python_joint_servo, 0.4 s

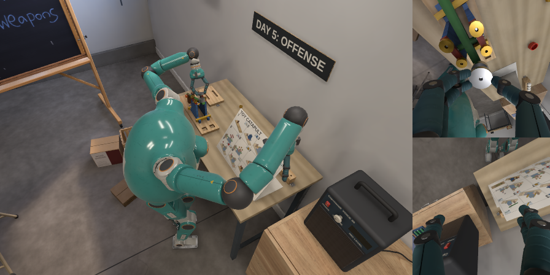R joints 127 71 -79 86 118 -110 -43, 453 -239 429, 0 0 -100, 0 100 0, 126, tips 0 -75 146, 12 74 147, -12 74 147. L joints -41 67 72 121 -63 101 1, 193 461 236, 15 -39 -91, 97 -11 21, 33, tips 0 26 145, 12 -25 146, -12 -23 147. Torso joints 466. Base. Camera 130 -776 1204, 5 66 -75, 100 -8 -1
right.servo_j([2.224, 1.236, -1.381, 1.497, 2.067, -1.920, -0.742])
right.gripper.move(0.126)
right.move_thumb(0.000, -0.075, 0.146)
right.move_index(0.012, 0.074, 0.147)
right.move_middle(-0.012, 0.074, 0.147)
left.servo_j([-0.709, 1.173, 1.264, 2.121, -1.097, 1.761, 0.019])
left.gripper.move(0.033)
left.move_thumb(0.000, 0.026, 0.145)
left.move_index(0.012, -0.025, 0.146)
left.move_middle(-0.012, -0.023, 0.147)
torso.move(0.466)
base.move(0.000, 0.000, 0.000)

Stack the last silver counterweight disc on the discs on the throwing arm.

left.servo_j([-0.708, 1.172, 1.256, 2.120, -1.084, 1.768, 0.011])
left.gripper.move(0.018)
left.move_thumb(0.000, 0.012, 0.141)
left.move_index(0.012, -0.015, 0.143)
left.move_middle(-0.012, -0.012, 0.144)
